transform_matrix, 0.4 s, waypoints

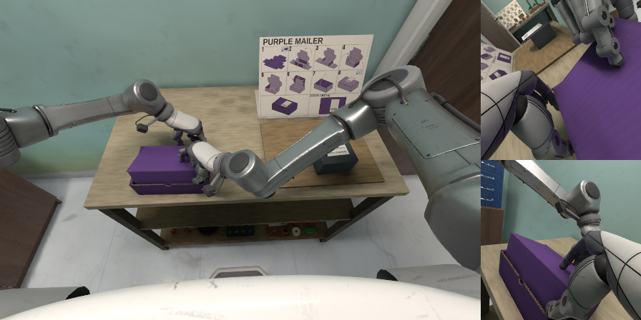R 456 136 934, 7 50 -86, 80 49 35, 37, tips 13 14 134, 17 87 135, 7 47 80, -10 44 71. L 587 142 875, -6 0 -100, 4 100 0, 34, tips 13 -16 134, 16 -86 136, 7 -47 80, -11 -44 71. Base. Head -3 56. Camera 126 -3 1472, 55 -3 -83, -5 -100 0
right matrix: -0.598 0.798 0.067 0.456 0.714 0.493 0.497 0.136 0.364 0.345 -0.865 0.934; gripper: 0.037; thumb: 0.013 0.014 0.134; index: 0.017 0.087 0.135; middle: 0.007 0.047 0.080; ring: -0.010 0.044 0.071
left matrix: -0.998 0.037 -0.055 0.587 0.037 0.999 0.002 0.142 0.055 0.000 -0.998 0.875; gripper: 0.034; thumb: 0.013 -0.016 0.134; index: 0.016 -0.086 0.136; middle: 0.007 -0.047 0.080; ring: -0.011 -0.044 0.071
base: 0.000 0.000 0.000
head: -0.050 0.982

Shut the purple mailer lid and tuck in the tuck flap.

right matrix: -0.510 0.860 0.015 0.452 0.737 0.428 0.523 0.138 0.443 0.278 -0.852 0.928; gripper: 0.029; thumb: 0.014 0.021 0.134; index: 0.016 0.083 0.135; ring: -0.010 0.044 0.072
left matrix: -0.998 0.034 -0.050 0.586 0.034 0.999 -0.003 0.141 0.050 -0.005 -0.999 0.875; gripper: 0.033; thumb: 0.012 -0.015 0.134; index: 0.016 -0.085 0.136; middle: 0.007 -0.047 0.081; ring: -0.011 -0.043 0.071
head: -0.052 0.980
